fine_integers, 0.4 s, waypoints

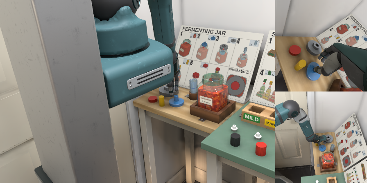R 522 342 61, 4 3 -100, 82 57 5, 31, tips 15 24 124, 21 70 126, 4 70 125. Base. Camera -281 -546 635, 52 74 -43, 79 -61 -10
52228,34234,6102,14362,27642,722,3050,1492,2424,12417,2121,6959,12555,428,6989,12542,0,0,0

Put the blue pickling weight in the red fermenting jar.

52409,32829,6413,14589,27512,705,3356,1497,2235,12436,2121,7054,12572,431,6989,12532,1,0,3
